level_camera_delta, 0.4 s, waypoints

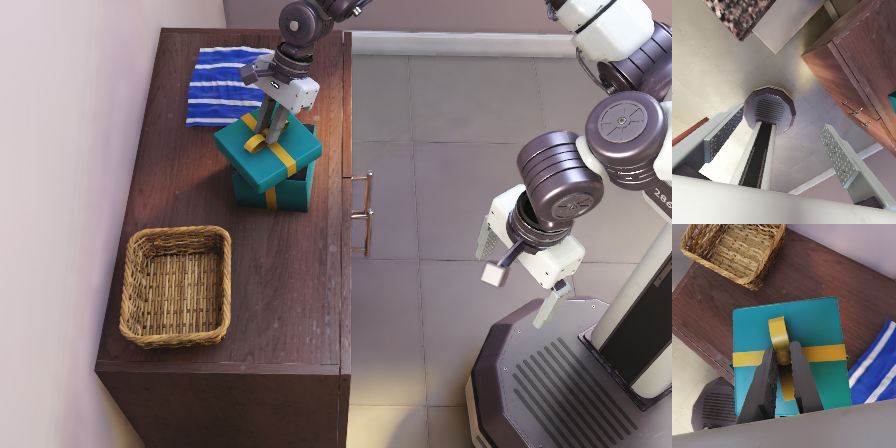R -116 1041 843, -34 86 -37, -73 0 68, 17. L 233 845 455, 0 100 0, -54 0 84, 104. Camera 1975, 1 84 54, 100 -1 0

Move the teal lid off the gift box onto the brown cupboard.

R500483504500502500494 L500500500500500500500
